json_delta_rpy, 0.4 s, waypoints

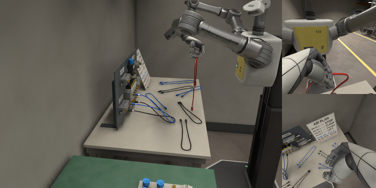R 464 -498 505, -13 74 -66, 60 -47 -64, 24, tips 15 30 134, 25 71 135, 6 70 135, -11 71 131. L 390 52 403, -3 56 -83, 100 6 0, 0, tips 18 -40 123, 20 -54 123, 7 -49 67, -11 -46 60. Base. Camera 471 1555 759, 16 -91 -37, -99 -17 0

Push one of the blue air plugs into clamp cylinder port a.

{"right": {"position": {"x": 0.0, "y": -0.1, "z": 0.0}, "thumb": {"thumb_x": 0.1, "thumb_y": -0.6, "thumb_z": -0.8}, "index": {"index_x": 0.1, "index_y": 0.2, "index_z": 0.0}, "middle": {"middle_x": 0.0, "middle_y": 0.6, "middle_z": 0.2}, "ring": {"ring_x": 0.0, "ring_y": -0.1, "ring_z": 0.0}}, "left": {"position": {"x": 0.1, "y": 0.0, "z": 0.1}, "thumb": {"thumb_x": 3.0, "thumb_y": -22.3, "thumb_z": -10.2}, "index": {"index_x": 3.9, "index_y": 17.6, "index_z": -12.0}, "middle": {"middle_x": 0.0, "middle_y": -0.1, "middle_z": 0.1}, "ring": {"ring_x": 0.0, "ring_y": 0.8, "ring_z": 0.5}}}
